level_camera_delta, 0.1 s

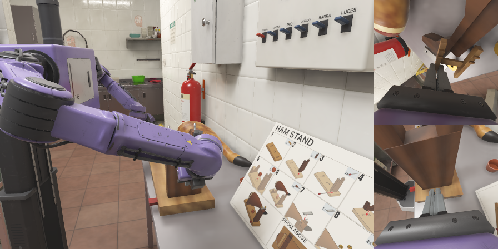R 2 347 673, -17 67 72, 97 0 23, 3. L -201 398 1356, 24 72 65, -69 60 -41, 9. Base. Camera 469, 0 25 97, 100 1 0

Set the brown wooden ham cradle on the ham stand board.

R500500500500500500504 L502485530493501512497 B500500500
